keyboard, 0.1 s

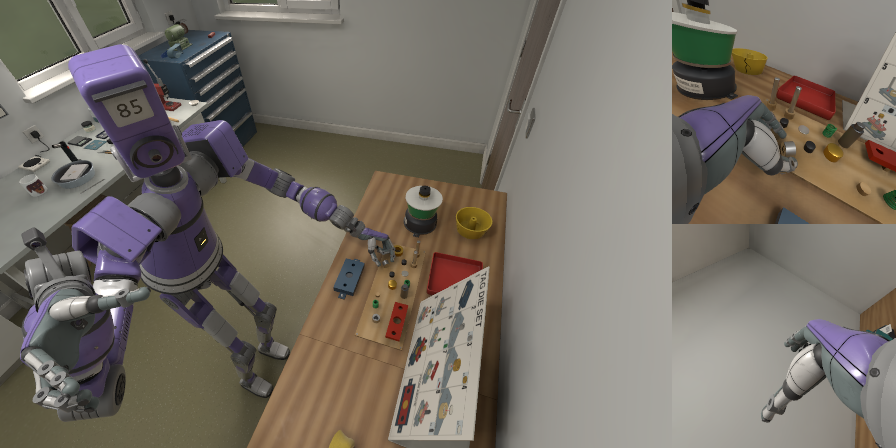R -278 343 170, 98 -16 -14, -15 -8 -99, 96, tips 15 -12 123, 21 106 124, 4 106 125, -13 107 122. L 109 988 751, 24 68 -69, -94 0 -33, 22, tips 15 -21 124, 15 -73 126, 6 -44 74, -10 -40 66. Base. Camera 1009, -5 72 69, 100 7 0

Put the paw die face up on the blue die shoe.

L> k2 l1
